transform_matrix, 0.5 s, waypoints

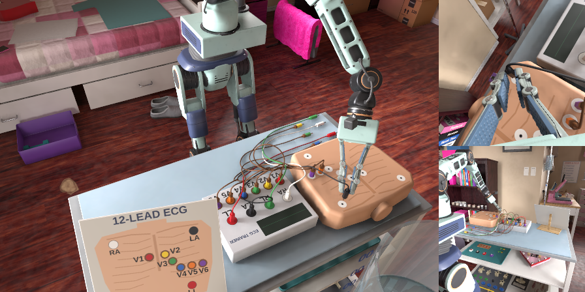R 768 24 142, 49 -38 -78, -70 -70 -10, 13. Base. Camera 1157 -542 860, -65 31 -69, 43 90 0
matrix: 0.510 -0.704 0.494 0.768 -0.599 -0.703 -0.383 0.024 0.617 -0.101 -0.781 0.142; gripper: 0.013
base: 0.000 0.000 0.000

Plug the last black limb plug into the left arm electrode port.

matrix: 0.511 -0.704 0.493 0.768 -0.600 -0.703 -0.383 0.025 0.616 -0.100 -0.781 0.129; gripper: 0.000
base: -0.001 0.000 0.000
